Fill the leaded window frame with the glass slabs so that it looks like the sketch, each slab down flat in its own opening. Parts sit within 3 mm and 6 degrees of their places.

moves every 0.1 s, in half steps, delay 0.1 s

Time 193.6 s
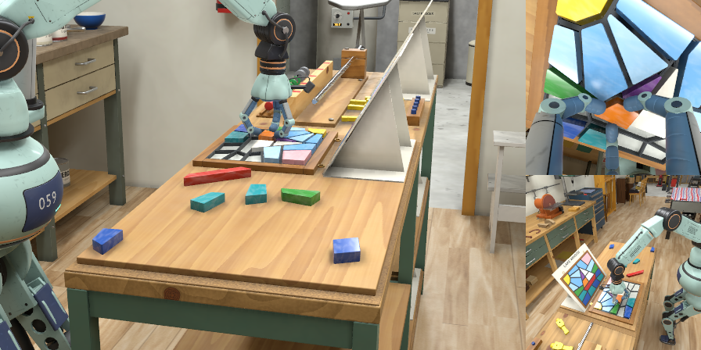C517 R504616711497600502470501404031t500480630i522511632m476511632e444507672

hold
hold
hold
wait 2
Ri492499497m509498496
R500498500t500500499i499500500m501500500
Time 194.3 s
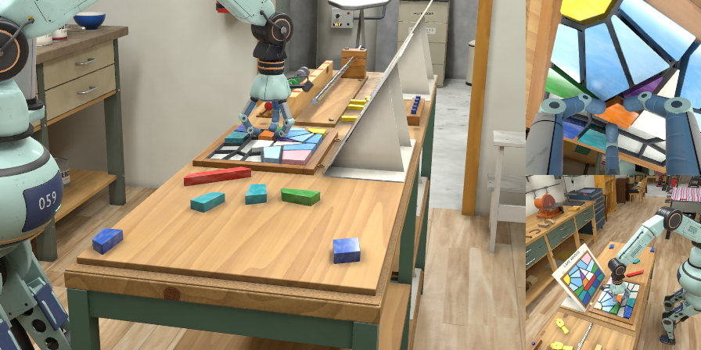C517 R504616712499600502472502404031t500480631i522511632m476511632e444507672

Rt500498500i502501500m498501500
R500498500t500495501i504502500m496502500
R500490500t500494501i504502500
R500484500t500494501i503502500m500501500
R500480500t500496501i501502500m502501500
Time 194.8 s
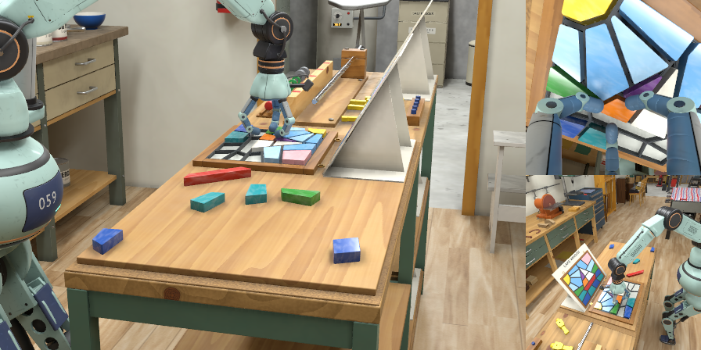C517 R504615712499600502472502404040t500475631i525513633m473513632e443505671

R500480500t500497501m502501500
R500484500
R500490500
hold
hold
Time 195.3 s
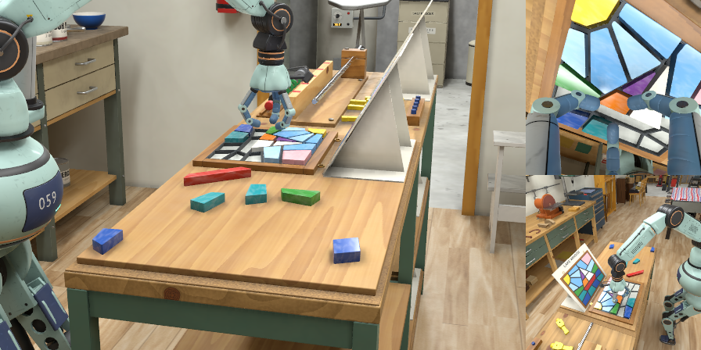C517 R504611712499600502472502404042t500471632i526515633m475514632e442504671

hold
R504500479t500494504i506503505m494504505
R509500453500498500500
R513500424500496500500i505503504
R517500403t500498501
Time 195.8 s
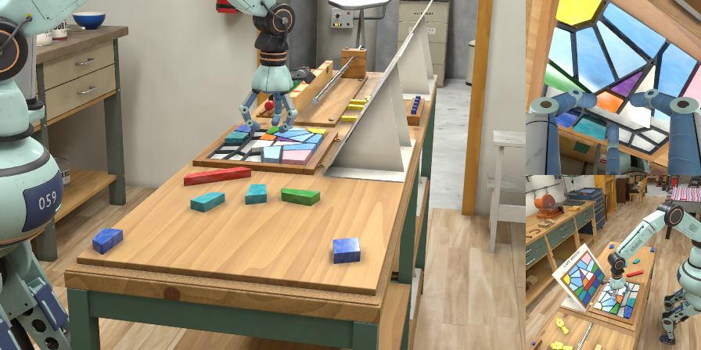C517 R506611702499600502473502404054t500466636i531517637m469517637e443502666

R521498388500496500500
R521500380
R521500380500496498500
R523500377498494498500
R523500379498494498500
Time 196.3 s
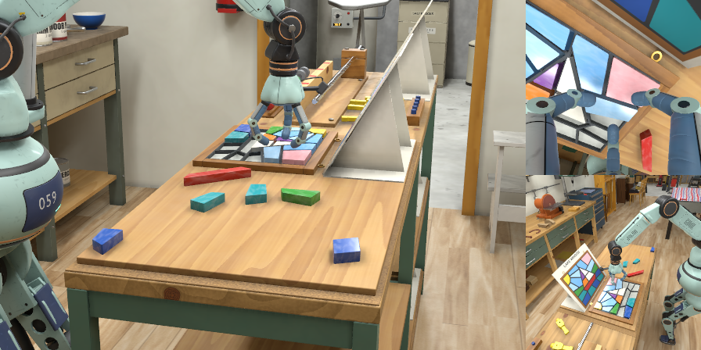C517 R511610670500600502477502403055t500465636i531518638m469518637e444497650

R523500377498494498500
R522500375497494496500
R521500380497494496500
R521500378498494498500
R521502380498496498500
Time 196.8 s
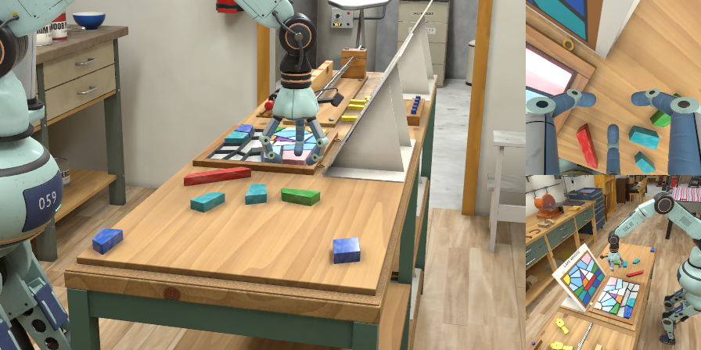C517 R517610636502600501483501401055t500465636i531518638m469518637e446498634

R523502377499496496500
R523500379499494496500
R523500377497494496500
R521502380498494498500
R523502377498494498500
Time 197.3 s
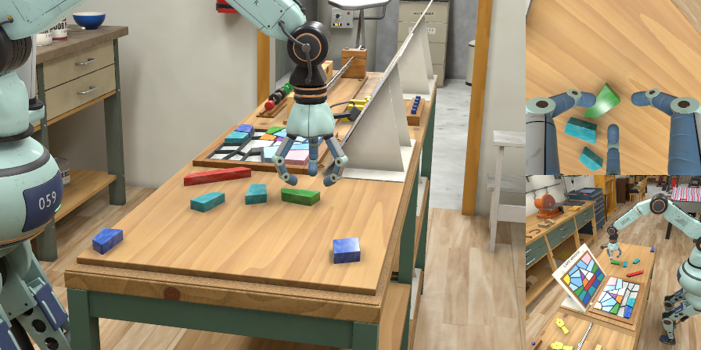C517 R524611603504600500488501401055t500465636i531518638m469518637e449505618

R523502379497494496500
R521502380
R521502380498496498500
R521504382498496498500
R521504388498496498500
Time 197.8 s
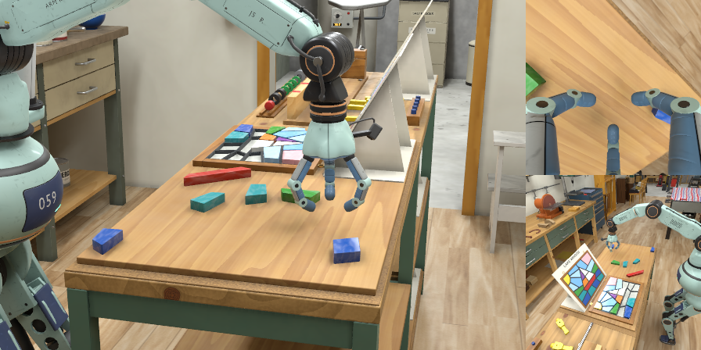C517 R530611570505600499493500400055t500465636i531518638m469518637e452520602

R518504407
R514504426500498498500
R511504451
R507504472498498500500
R504504489
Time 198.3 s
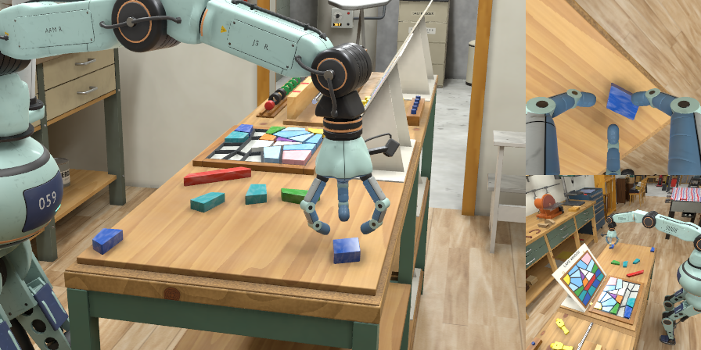C517 R533612552505600499495499400055t500465636i531518638m469518637e453540593

R501502496
hold
hold
hold
R502512500
R502526500
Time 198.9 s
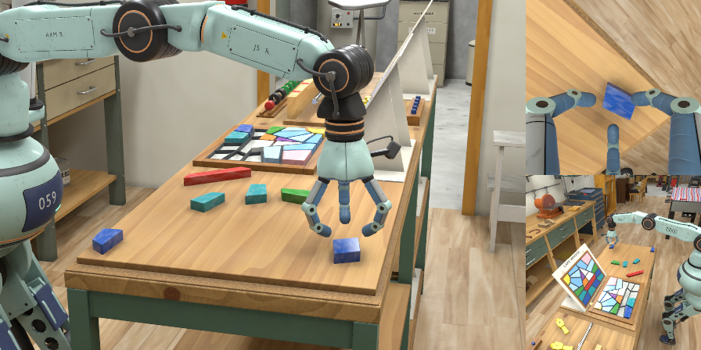C517 R533612551505600499495499400055t500465636i531518638m469518637e453542593

R502532500
R500528500
R500520500
R500510500
hold
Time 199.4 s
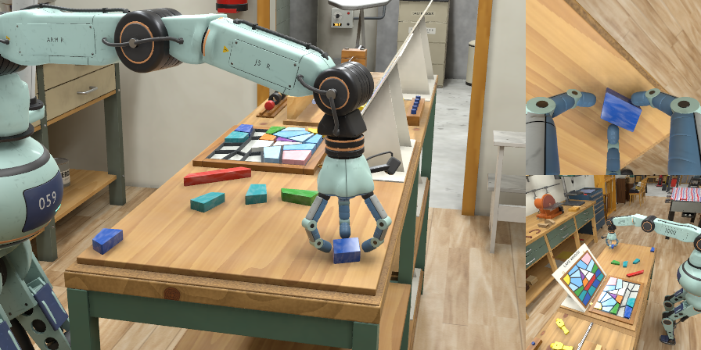C517 R533619551505600499495499400055t500465636i531518638m469518637e454546592

hold
hold
Rt500506496i496498495m505498495
hold
Ri496498496m504498496
Rt500500499i496498498m499500500
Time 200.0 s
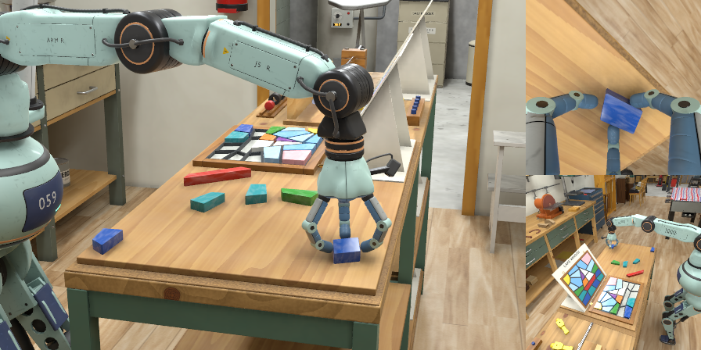C517 R533619551505600499495499400046t500470633i528516634m472516633e454546592

Ri501500500
Rt500500501
Rt500498502i498499499m502499499
Rt500502500i492496496m508496496
Rt500507497i486492493m514493493
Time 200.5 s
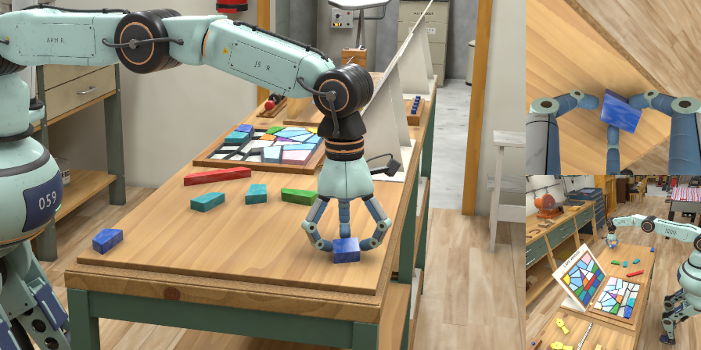C517 R533619551505600499495499400045t500469634i526515632m473515633e454546592

Rt500511495i483491491m516491491
Rt500508497
hold
Rm517495492
hold
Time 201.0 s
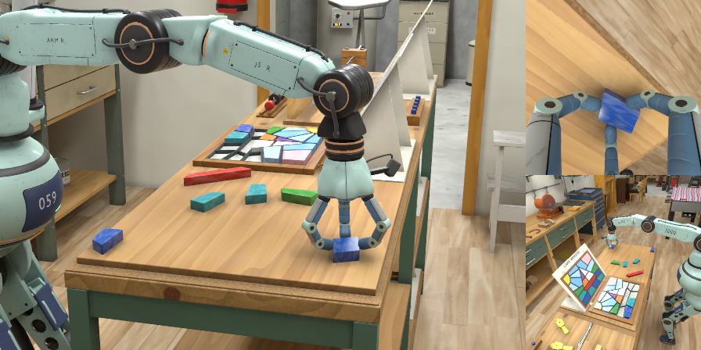C517 R533619551505600499495499400040t500474632i526512632m472511632e454546592

hold
R498480509
R494458520
R483446550500502500500m518496492
R471450581
R463458603500504500500m518497492
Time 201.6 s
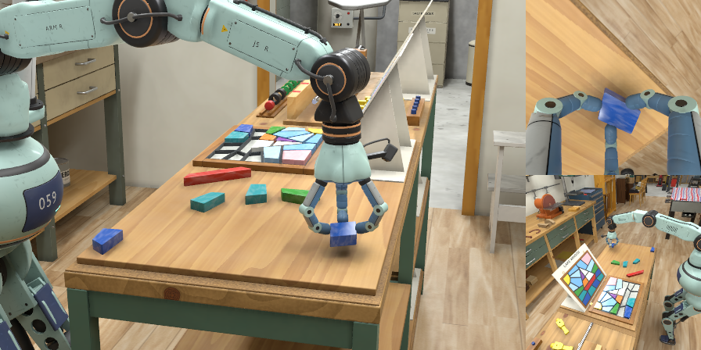C517 R531611559506600499494499400040t500474632i526512632m473511632e451523598

R459468614
R460476616502504502500
R458478618502504502500
R458478618502504502500
R458480616500504502500t500504498
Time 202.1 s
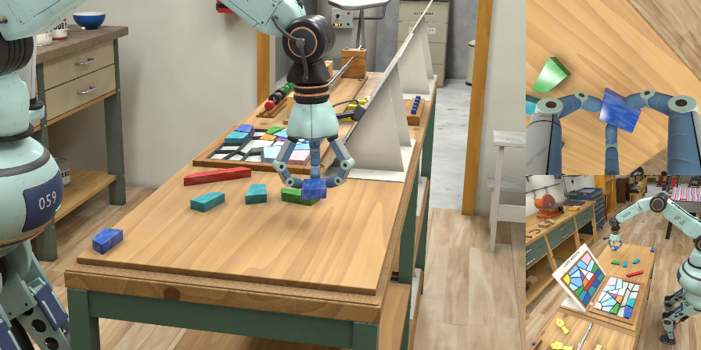C517 R520604590507600499491499400039t500475632i526511632m473512632e443498615

R458482618500504502500i482495491
R458486618502504502500
R460492618502504502500
R460496618500504502500
R460500618500504502500m518497492
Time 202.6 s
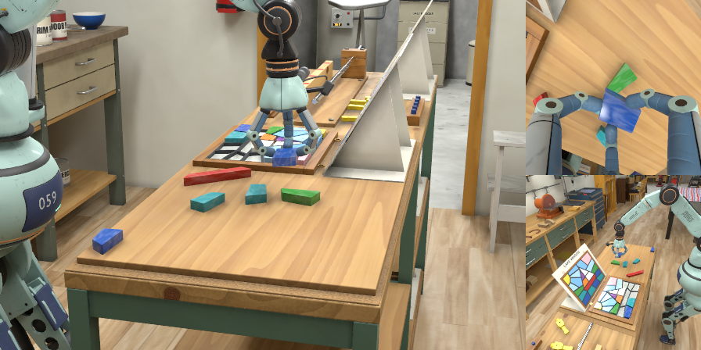C517 R509600622506600499487499401039t500475632i526511632m473512632e435486630

R458504618500506502500
R460508618i482496490
R460510618502504500500
R460514618502504500500m518497491
R460516616500504500500
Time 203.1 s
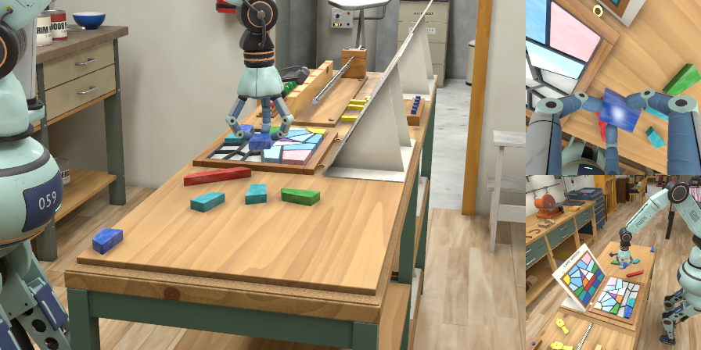C517 R498602655506600498482499402039t500475632i527511632m473512632e431482644

R459516614502504502500i481496490
R460518616502504502500
R459520614
R464522605502502500500
R469522590502502500500
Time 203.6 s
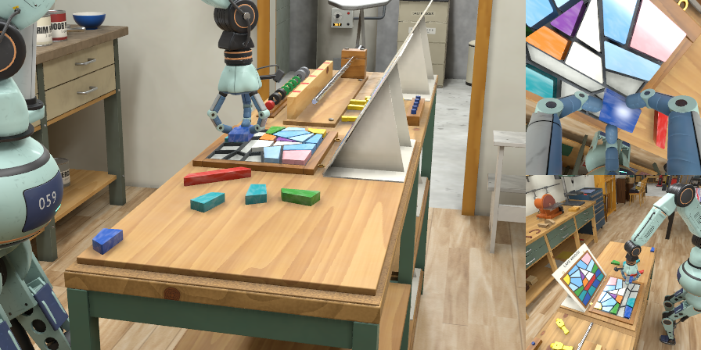C517 R487608686506600498479500402039t500475632i527512632m473512632e430485659

R475520570500502500500m518498491
R484516544
R493512524i481496489
R498508509t500503499
R498502502m519497491
